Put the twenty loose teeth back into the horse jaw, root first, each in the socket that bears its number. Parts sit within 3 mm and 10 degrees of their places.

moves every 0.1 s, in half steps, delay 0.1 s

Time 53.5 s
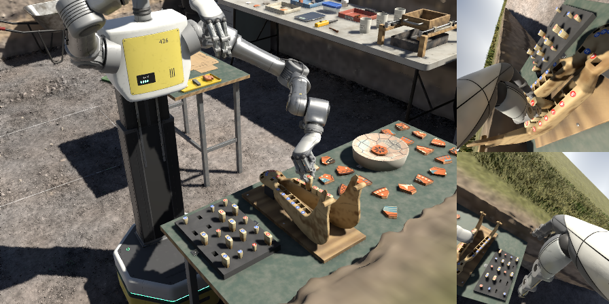C531 R484610588500600500548500412104t509490633i525612635m507613635r489613631e395578573 L556729589526591466576503565005t516464634i517435635m507451568r489454560e554682707

L499530502t501487496i502513496
L497528503t501487496
L496520501t501487496
L496510501t501488496i502512496
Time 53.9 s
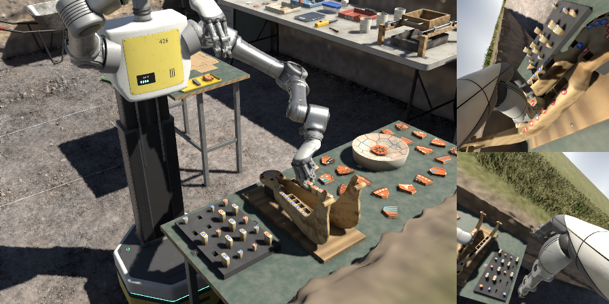C531 R484610588500600500548500412104t509490633i525612635m507613635r489613631e395578573 L556735589525591466576503565005t516464634i517435636m507451568r489454560e552685707

Lt501488497
Lt501489497i501511496
Lt501489497i501512496
Lt501488496i501511496
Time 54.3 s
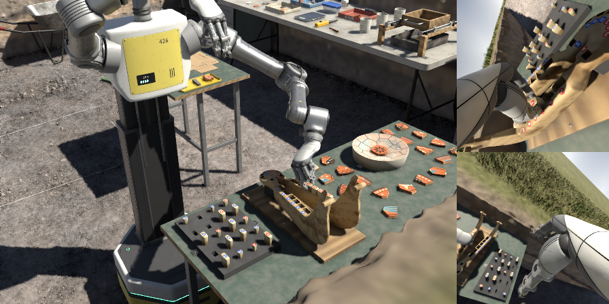C531 R484610588500600500548500412104t509490633i525612635m507613635r489613631e395578573 L556736589526591466576503565005t516465634i517435635m507451568r489454560e552685707

Lt500491497i501508497
Lt500497499i500503499
L498498500t500501500i501500500
Li500499500
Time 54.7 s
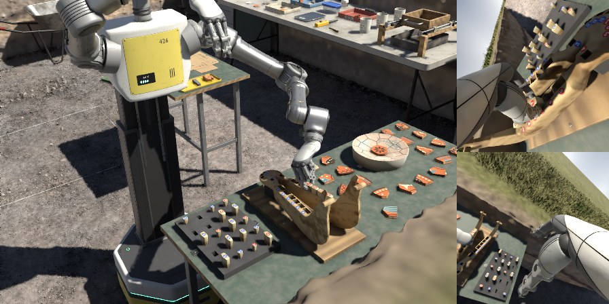C531 R484610588500600500548500412104t509490633i525612635m507613635r489613631e395578573 L556736589526591466576503565006t516465634i517435635m507451568r489454560e552685707

Lt500501500
Lt500501500i500499500
Lt500503500i500497500
L496498501t499506500i500494500m500501503r500501503
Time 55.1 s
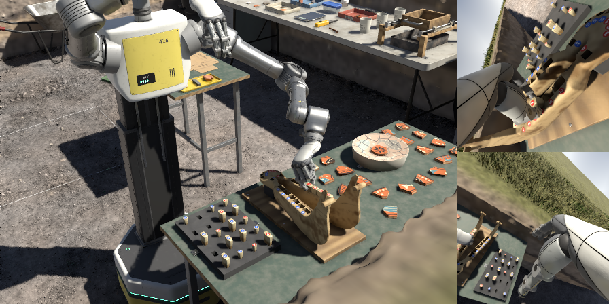C531 R484610588500600500548500412104t509490633i525612635m507613635r489613631e395578573 L556736589526591466576503565009t516467634i517433635m507451568r489454560e552685707

Lt499505500i499495500m500501504r500502506
Lm499501508r500503507
L498494500m499502506r500501506
L498476500m500502505r500500505
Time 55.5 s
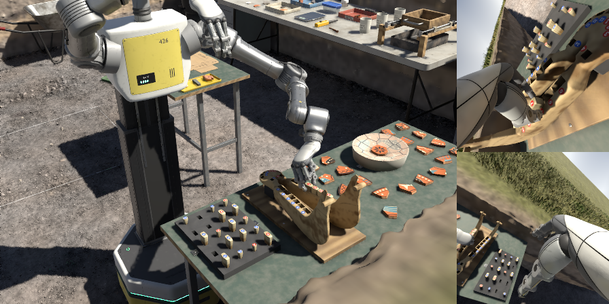C531 R484610588500600500548500412104t509490633i525612635m507613635r489613631e395578573 L556736589526591466576503565016t515472634i516427635m507453575r489457567e552685707

L492456500m500500503r500500503
L469448497500502500500
L440452491m500499502r500500501
L415474487500504498500m500499502
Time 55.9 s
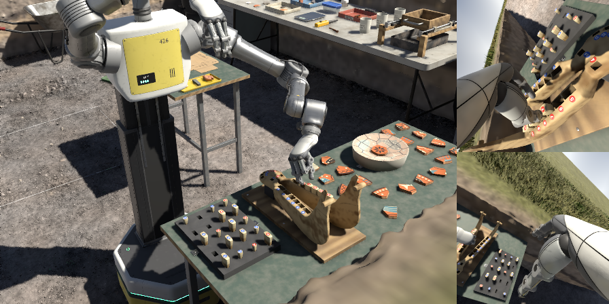C531 R484610588500600500548500412104t509490633i525612635m507613635r489613631e395578573 L552728588525591466576503565016t515472634i516427635m507454578r489457571e553683707

L397496483
L391508482502504500500
L394510484502506500500
L394512484e463546463
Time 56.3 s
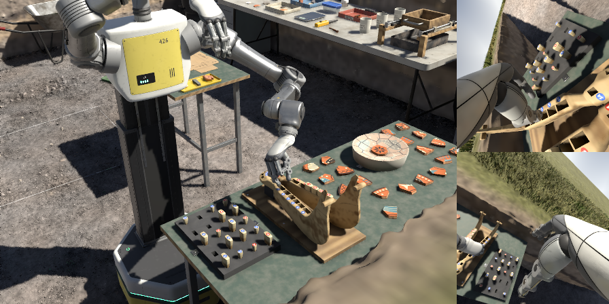C531 R484610588500600500548500412104t509490633i525612635m507613635r489613631e395578573 L531727585525591466578502563016t515472634i516427635m507453580r489456571e550688702

L394516484500504500500e456550461
L394520484500506500500e456548459
L394522484500506498500
L396526483500506498500
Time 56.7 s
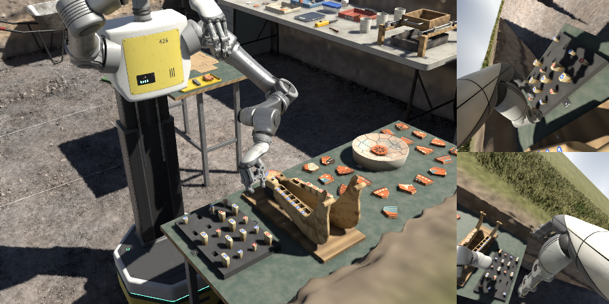C531 R484610588500600500548500412104t509490633i525612635m507613635r489613631e395578573 L508732581524591466580501560016t515472634i516427635m507453580r489456571e541698695

L396530483
L400536484500504500500
L409544486500504500500
L436556490
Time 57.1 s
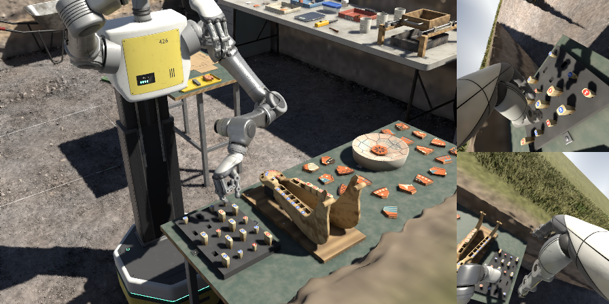C531 R484610588500600500548500412104t509490633i525612635m507613635r489613631e395578573 L487739577524591465582500557016t515472634i516427635m507453580r489456571e530708687

L464562496500502500500
L486552501
L496536501
L499518502
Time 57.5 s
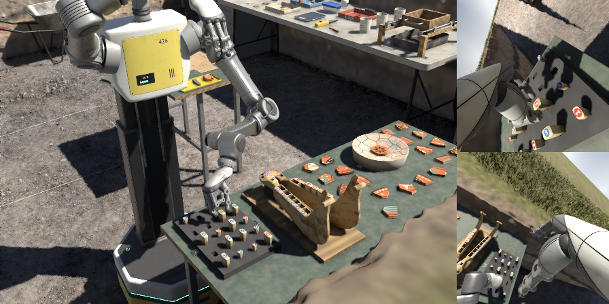C531 R484610588500600500548500412104t509490633i525612635m507613635r489613631e395578573 L480751576524591465583500556016t515472634i516427635m507453580r489456571e522713685

hold
hold
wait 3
L500500502
hold
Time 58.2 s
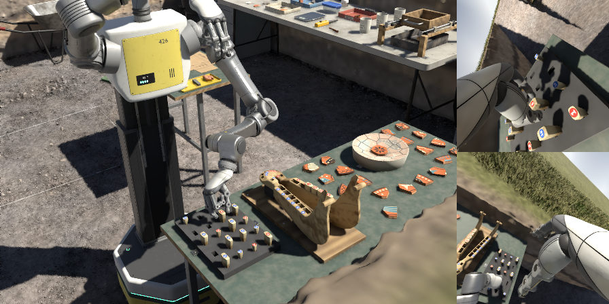C531 R484610588500600500548500412104t509490633i525612635m507613635r489613631e395578573 L480752576523591465583500556016t515472634i516427635m507453580r489456571e521714686

hold
hold
Lt501497500i500503500
L498498500t501495500i500505500
Li500505500
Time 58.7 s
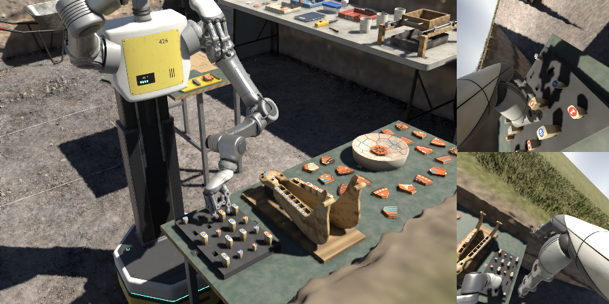C531 R484610588500600500548500412104t509490633i525612635m507613635r489613631e395578573 L480753576523591465583500556014t515471634i516428636m507453580r489456571e521714686

Lt500496500i500505500
Lt500497500i500505500
Lt500497500
Li501503499
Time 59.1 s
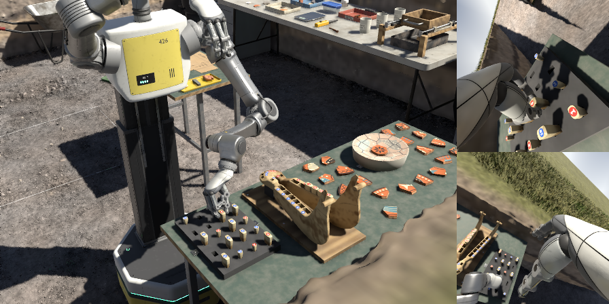C531 R484610588500600500548500412104t509490633i525612635m507613635r489613631e395578573 L480753576523591465583500556007t516466634i517434636m507453580r489456571e521714686

Lt501492498i502509497m500500498r500500498
Lt501486496i502515495m500500496r500500497
Lt501484495i502515495r500500497
L498488500t502483494i503516494m500500497r500500497
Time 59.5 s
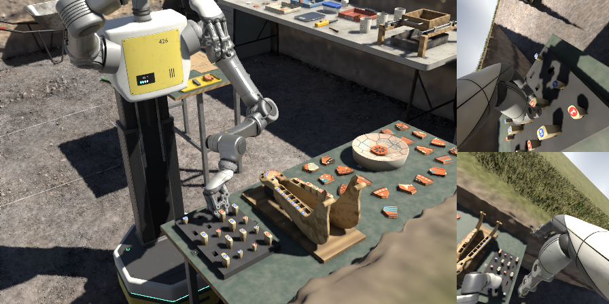C531 R484610588500600500548500412104t509490633i525612635m507613635r489613631e395578573 L480753576523591465583500556005t516465634i517437635m507453577r489456569e521714686

L499468502t502483495i503515495m500500497r500500497
L500444502t501485495m500500497r500500497
L505424503t501486496i501514495m500500497r500500497e517482484
L524418507500498500500t501487496m500500497r500499497e528474489
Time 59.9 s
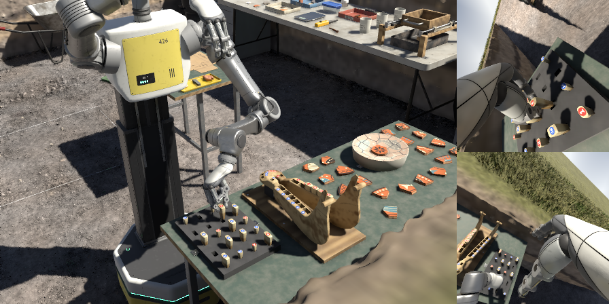C531 R484610588500600500548500412104t509490633i525612635m507613635r489613631e395578573 L480744576524591465583500556004t516465634i518436635m507453574r489456565e523712685

L551424515500496500500t501488497i501513496m500500497r500499497
L573440522500496500500t501488496i502512496m500500497r500499497
L588454525500496500500t501489497i502511497m500500497r500499498
L594464525500496500500t501490497i501509497m500499498r500499499
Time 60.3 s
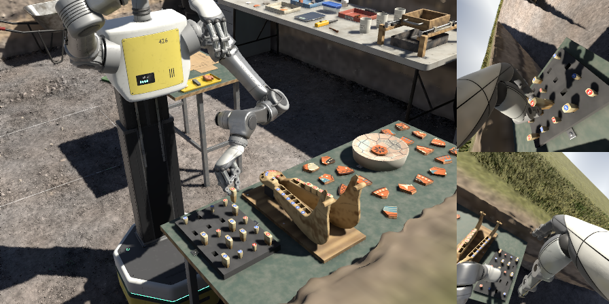C531 R484610588500600500548500413104t509490633i525612635m507613635r489613631e395578573 L493730579524590465581501558005t516465634i517436635m507452570r489455561e532706687

L595470527500496500500t501491497m500499498r500498499
L595474527500496500500t501492498i501508497
L597478527500494500500i501507498e539462544
L597480527500494500500t501490497i501509497e535462543
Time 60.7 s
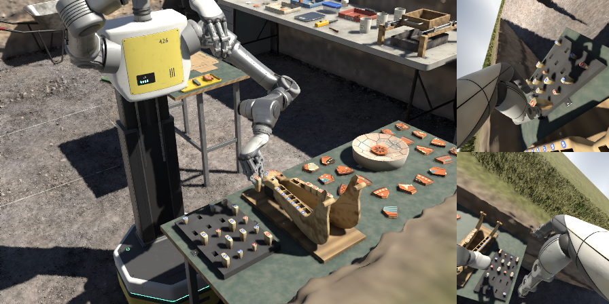C531 R484610588500600500548500412104t509490633i525612635m507613635r489613631e395578573 L514724585525590466579501561006t516465634i517436635m507451568r489453560e544696697

L597484527500496502500t502488497i502511497e532458542
L598486527500496500500t501489497
L598488527500494500500t501489497
L590496526t501490497i501510496
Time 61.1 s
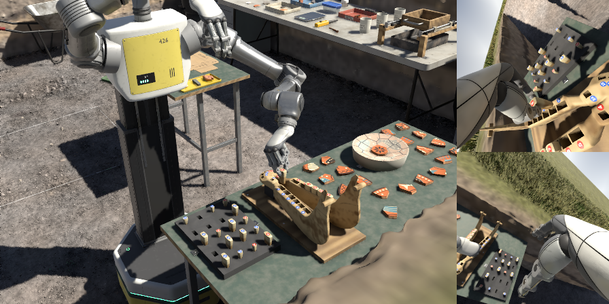C531 R484610588500600500548500413104t509490633i525612635m507613635r489613631e395578573 L536721591526591466577502564005t516465634i517436636m507451567r489453560e551687707

L577510523t501492498i501509497
L553520516500498498500t501493498i501508497
L522528507t501491497i501509497
L502524501t501489497i501510497
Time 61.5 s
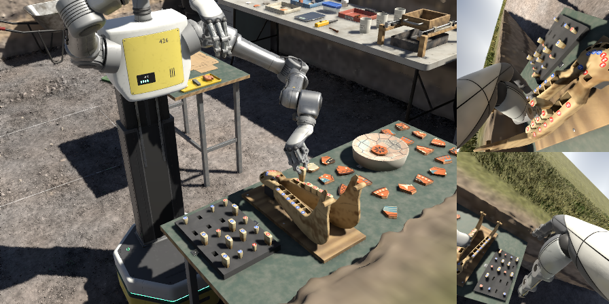C531 R484610588500600500548500412104t509490633i525612635m507613635r489613631e395578573 L551724595526591467576502565005t516465634i517436635m507451567r489453560e554681713

Lt502488496i502511496
Lt501486496i502513495
Lt501486496
Lt502485496i503515495
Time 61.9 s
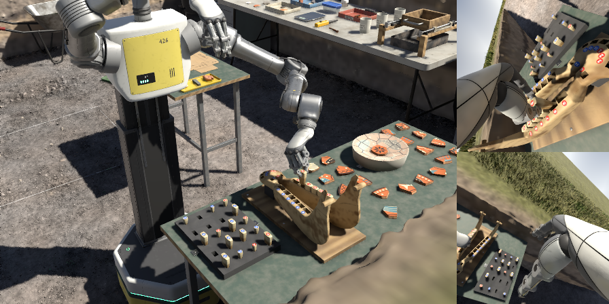C531 R484610588500600500548500412104t509490633i525612635m507613635r489613631e395578573 L551726595526591467576502565005t516465634i517436635m507451567r489453560e553682713

Lt502484495i503516495
L496498501t502484495
Lt502485495i502515494
Lt501487496i501514495
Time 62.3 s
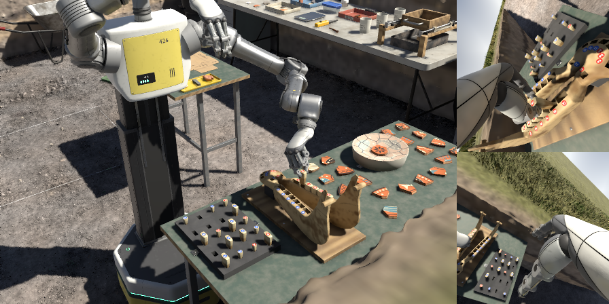C531 R484610588500600500548500412104t509490633i525612635m507613635r489613631e395578573 L551727595526591467576502565004t516464634i518436636m507451567r489453560e553682713

L496496501t502489497i501512496
Li502511496
Li502511496
L498498500t501490497
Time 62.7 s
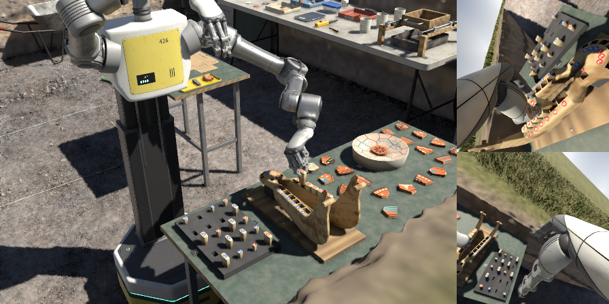C531 R484610588500600500548500412104t509490633i525612635m507613635r489613631e395578573 L551726595526591467576502565005t516465634i517436635m507451567r489453560e553683713

L499504502500500502500t502489497
L499512502499500502500t502487496i502513496
L499522502
L496528501
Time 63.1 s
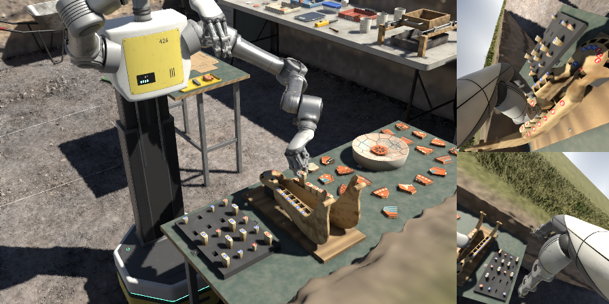C531 R484610588500600500548500412104t509490633i525612635m507613635r489613631e395578573 L551729595525591466576503565005t516465634i517436635m507451567r489453560e553683713

L496530501
L498528500t502488497i501512496
L498520500t502489497
L496510501i501511496
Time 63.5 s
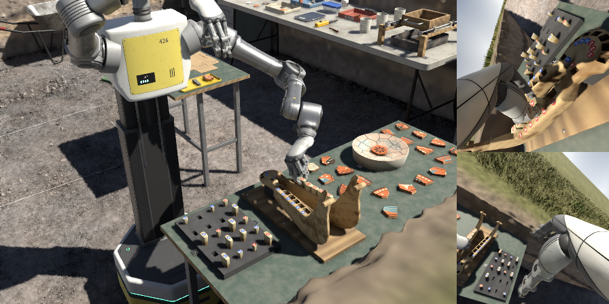C531 R484610588500600500548500412104t509490633i525612635m507613635r489613631e395578573 L551735595525591466576503565005t516465634i517436635m507451567r489453560e551686713

Lt502490497i502510497
hold
L499498502
hold
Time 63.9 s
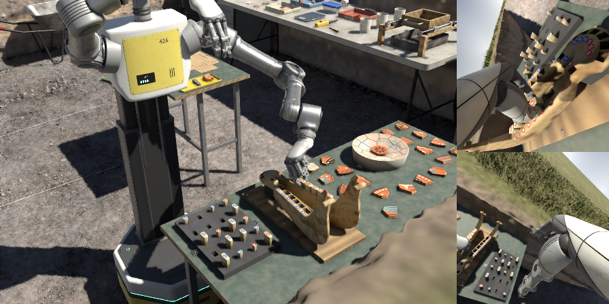C531 R484610588500600500548500412104t509490633i525612635m507613635r489613631e395578573 L551736595525591466576503565005t516465634i517436636m507451567r489453560e551687713

Lt502493498i501508498
Lt500498499i500503499
Lt500501500i500499500
hold
Li500499500
Lt500501500i500499500
Lt500503500i500497500
Lt499506500i499494500m500501503r500502503
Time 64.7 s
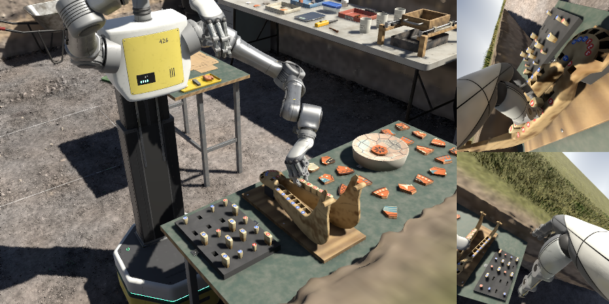C531 R484610588500600500548500412104t509490633i525612635m507613635r489613631e395578573 L551736595525591466576503565008t516467634i517433636m507451567r489453560e551687713

Lt499504500m500501505r500503507
L496498501m500501508r500503507
L496494501m500501507r500501506
L496478501m499499504r500500504
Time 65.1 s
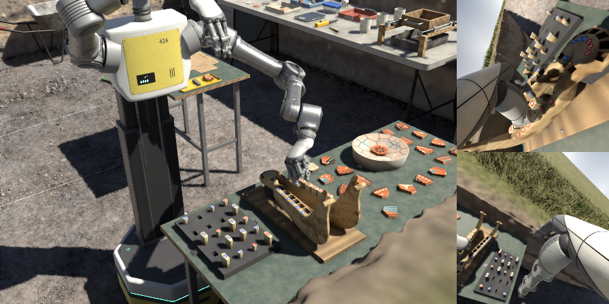C531 R484610588500600500548500412104t509490633i525612635m507613635r489613631e395578573 L551736595525591466576503565015t515471634i516427636m507453574r489456567e551687713

L495460497m499500502r500500503
L485450479m500500502
L470450458500502500500m500500502
L455472437502504500500m500500502
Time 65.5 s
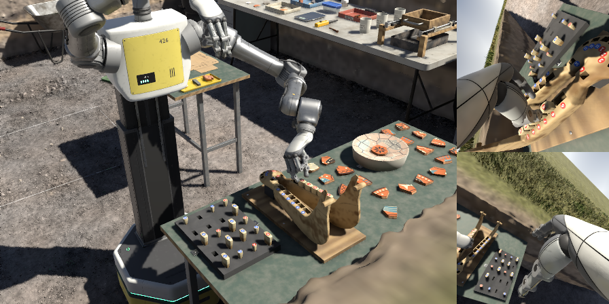C531 R484610589500600500548500412104t509490633i525612635m507613635r489613631e395578573 L549728592525591466576503565015t515471634i516427636m507453578r489456571e552684712

L445496422501504498500m500500502
L439510415500504498500
L440514417500506498500
L442518419500506498500
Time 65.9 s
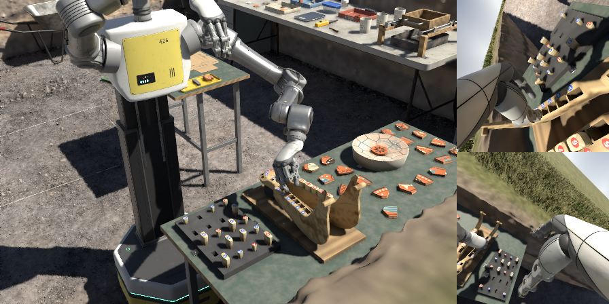C531 R484610588500600500548500412104t509490633i525612635m507613635r489613631e395578573 L538728575525591466578502562015t515471634i516427636m507453580r489456571e550687695

L443524421500506498500
L443528421500506498500
L443534423500506498500
L446542428
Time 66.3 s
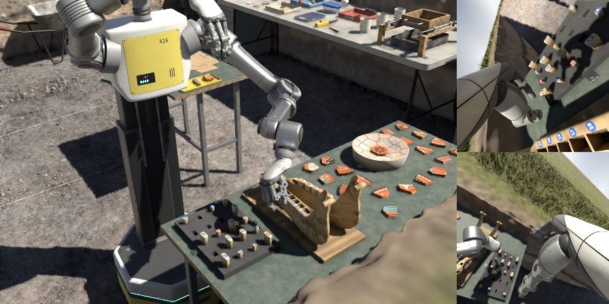C531 R484610588500600500548500412104t509490633i525612635m507613635r489613631e395578573 L526734557524591466581501559015t515471634i516427636m507453580r489456571e542691676

L452552435500504498500
L468558458
L483558481
L495550497
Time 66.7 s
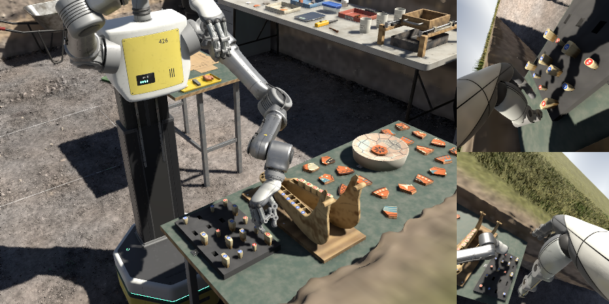C531 R484610588500600500548500412104t509490633i525612635m507613635r489613631e395578573 L518746545524591466582499557015t515471634i516427636m507453580r489456571e532693662

L499534502498500500500
L499516502
hold
hold
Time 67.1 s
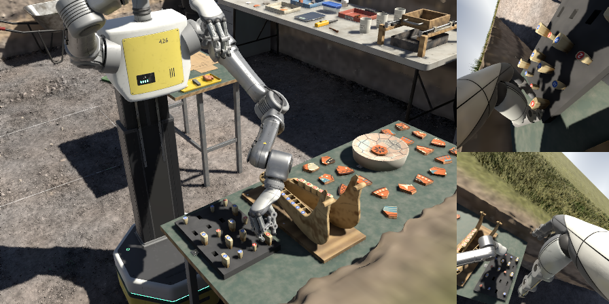C531 R484610588500600500548500412104t509490633i525612635m507613635r489613631e395578573 L517752545524591465582500557015t515471634i516427636m507453580r489456571e529695662

Lt500499500i500504499
L499498502t501495500i500507499
Lt501492501i500506500
Lt500496500i500504500
Lt501496500i501504500
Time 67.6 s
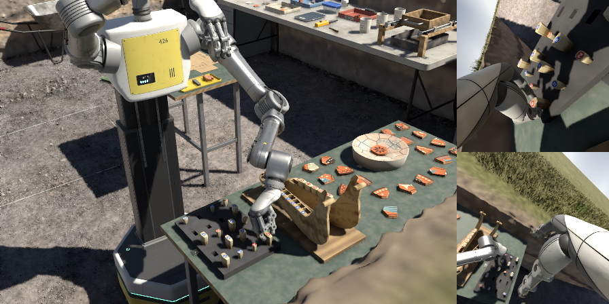C531 R484610588500600500548500412104t509490633i525612635m507613635r489613631e395578573 L518752545524591465582500557006t516466635i517433636m507453580r489456571e529695662

Li500502499
Lt501492498i501507498m500500499r500500499
Lt501486496i502513496m500500496r500500497
L498494500t502483494i503516494
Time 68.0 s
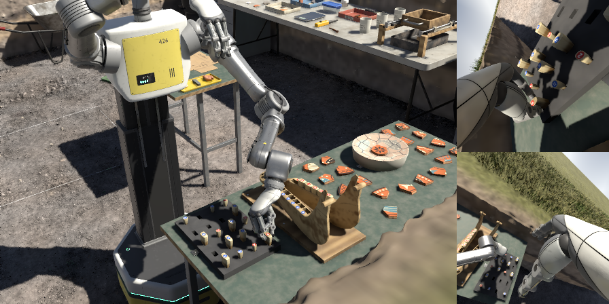C531 R484610588500600500548500412104t509490633i525612635m507613635r489613631e395578573 L518752545524591465582500557003t516463634i517436635m507453579r489456570e529695662

L498478500t501484494m500500497r500500497
L499456502t501483494i502516494m500500497r500500497
L499432506t501484495m500500497r500500497
L503416514500498500500t501484495m500500497r500500497e522482507
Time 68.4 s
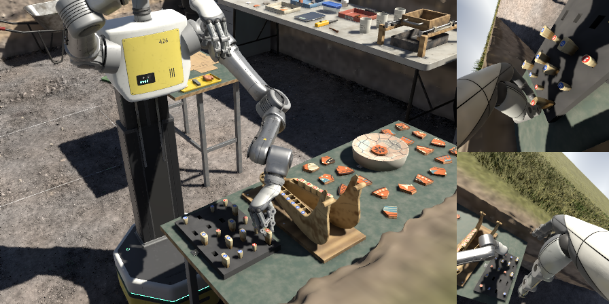C531 R484610588500600500548500412104t509490633i525612635m507613635r489613631e395578573 L518746545524591465582500557002t516463634i517437635m507453575r489456566e530694662

L515418538500496500500t501484495m500500497r500499497
L528428561500496500500t501483495m500500497r500499497
L537444580500496502500t501483495m500500497
L543458589500496502500t501483494m500500497r500499498
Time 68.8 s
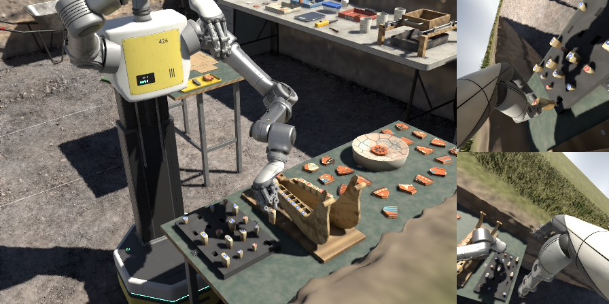C531 R484610588500600500548500413104t509490633i525612635m507613635r489613631e395578573 L522730554525590465581501559002t516463634i517437635m507453571r489455562e538691669

L543468591500496502500t501484494m500499498
L544472592500494500500t501484495i502515495m500499498r500498499
L544476592500494500500t501484495i503515495
L544480594500496502500t501484494
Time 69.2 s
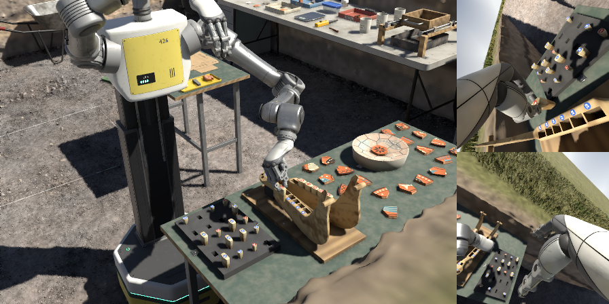C531 R484610588500600500548500413104t509490633i525612635m507613635r489613631e395578573 L532723574526590465579501562002t516463634i517437635m507452568r489454560e547689688

L544484594500496502500t501484495
L544490594502496501500t501486495i502514495
L540504585502496501500t501486495
L532516569t501487495i501513495e501492567
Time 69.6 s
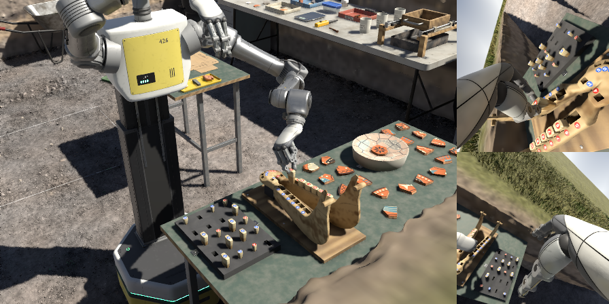C531 R484610588500600500548500413104t509490633i525612635m507613635r489613631e395578573 L542720594526590466577502564002t516462634i518437635m507452568r489453560e553683709

L520526541500498500500t501487496e494506538
L506530515t501485495i502514495
L499520502t501484495i502515495
Lt501483494
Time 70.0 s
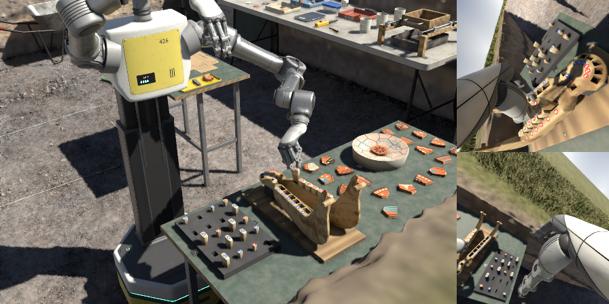C531 R484610588500600500548500412104t509490633i525612635m507613635r489613631e395578573 L546726601526591466576502565002t516463634i518437635m507452568r489453560e552683719

Lt501483494
Lt501484495i503516494
L499498502t501485495i503515494
L498504500500502502500t501485495
